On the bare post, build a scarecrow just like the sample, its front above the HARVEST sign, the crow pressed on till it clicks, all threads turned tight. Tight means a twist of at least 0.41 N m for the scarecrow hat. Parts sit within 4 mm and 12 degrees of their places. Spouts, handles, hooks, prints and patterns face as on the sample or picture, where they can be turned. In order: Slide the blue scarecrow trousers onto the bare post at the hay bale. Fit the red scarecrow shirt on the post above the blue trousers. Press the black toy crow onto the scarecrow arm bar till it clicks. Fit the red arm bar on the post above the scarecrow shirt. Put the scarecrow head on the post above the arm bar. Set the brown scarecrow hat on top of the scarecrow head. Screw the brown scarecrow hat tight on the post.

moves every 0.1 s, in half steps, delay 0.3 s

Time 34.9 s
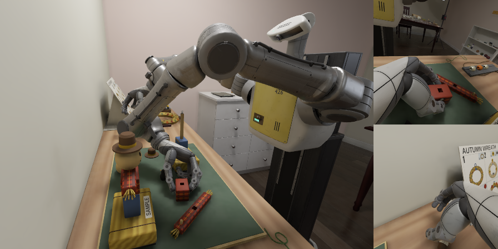C518 R434555454473586456415500552050t513518634i526584636m507583636r489543571e503494541 L500580354508564424401499489033t514476634i526428636m507427635r489457571e520492359

L495426504500512500500t501482496i499508498m500510497r500500497
L491410505500514500500t501483496r500500497
L488398508500518500500t501483496r500500497
L488394508500524500500t501483496r500499497e532430523
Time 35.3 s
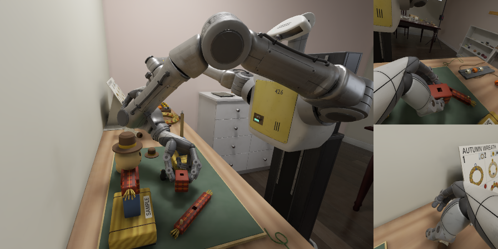C518 R434555454473586456414500552050t513518634i526584636m507583636r489543571e503494541 L499569355504564424400499494030t515474634i525427635m506427635r489456568e523484359

L486394510498528501500t501483496r500499497
L488400514498532501500t501483496r500499497
L491416518498534501500t501483496r500499497
L496432520500536500500t501483496
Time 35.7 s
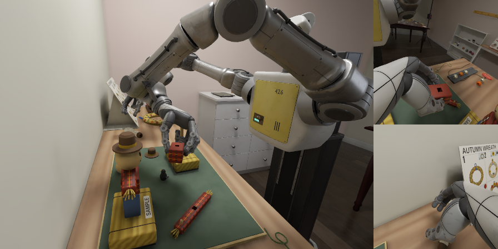C518 R434555454473586456414500552050t513518634i526584636m507583636r489543571e503494541 L495547357491565424401499511030t515474634i525427635m507428636r489455564e530468363

L498446521499538498500t501483496r500499499
L500456521497538499500t501483496m500510496r500499499
L503464522498538501500t501483496
L503470522500538500500t501483496
